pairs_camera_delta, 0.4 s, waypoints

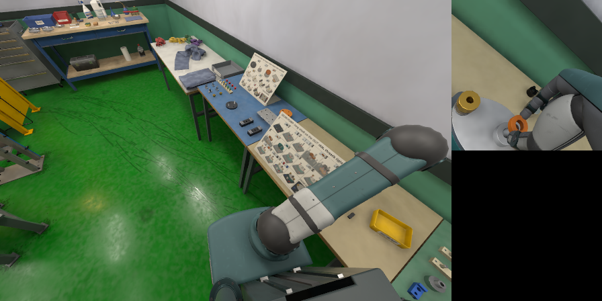R 719 118 786, -1 59 81, 91 -34 25, 11, tips 16 29 124, 15 66 126, 7 45 63. Base. Camera 818, 0 -60 -80

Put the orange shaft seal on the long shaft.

position x=+0 y=+16 z=+20 rotation rx=+0.2 ry=+0.1 rz=+0.2 grip=-11 thumb thumb_x=+1 thumb_y=+12 thumb_z=-3 index index_x=+2 index_y=-13 index_z=-4 middle middle_x=+0 middle_y=+0 middle_z=+0 | base forward=+0 left=+0 turn_left=+0.0
